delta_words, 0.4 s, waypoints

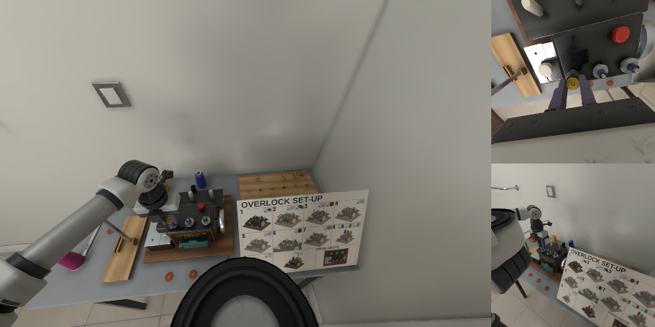R -246 530 253, 0 100 0, 99 0 11, 23. Base. Camera 713, 0 72 69, 100 0 0

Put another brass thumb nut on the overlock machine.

R right 1 away 1 tipaway 0 open 12
